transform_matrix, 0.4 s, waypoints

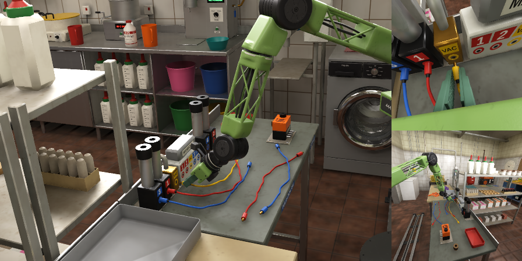R 1013 28 43, 60 -42 -68, -58 -82 0, 12. Base. Camera 1205 1421 845, -16 -91 -39, -98 20 -7
matrix: 0.558 -0.576 0.597 1.013 -0.396 -0.817 -0.419 0.028 0.729 -0.002 -0.684 0.043; gripper: 0.012
base: 0.000 0.000 0.000

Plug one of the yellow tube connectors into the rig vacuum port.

matrix: 0.558 -0.575 0.598 1.018 -0.395 -0.818 -0.418 0.026 0.730 -0.003 -0.684 0.043; gripper: 0.000
